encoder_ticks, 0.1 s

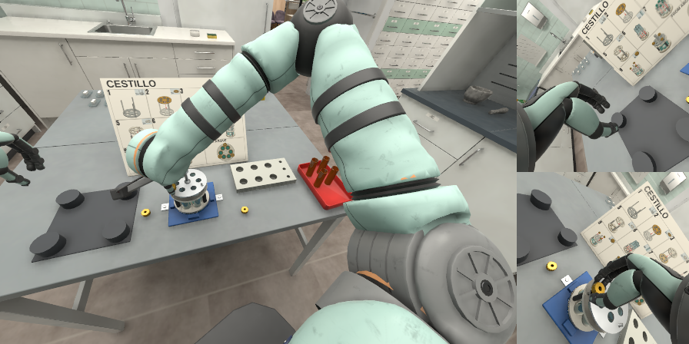R joints 125 47 -113 118 87 -74 134, 494 -77 116, 0 0 -100, 99 -14 0, 20, tips 11 23 104, 21 55 106, 5 56 106. L joints 120 63 -104 98 104 -54 60, 587 136 202, 0 -1 -100, -94 34 0, 28, tips 13 -19 105, 20 -59 106, 5 -60 106. Torso joints 220. Base. Camera 142 -51 495, 52 -47 -71, -60 -79 9
3468,2583,760,3390,3038,1203,3570,20,11,23,104,21,55,106,5,56,106,3411,2761,866,3163,3226,1432,2727,28,13,-19,105,20,-59,106,5,-60,106,220,0,0,2048

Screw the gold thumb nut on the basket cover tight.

3402,2687,795,3412,2911,1398,3212,21,11,23,104,21,56,106,5,56,106,3408,2760,865,3162,3224,1435,2727,28,13,-19,105,20,-59,106,5,-60,105,222,0,0,2048
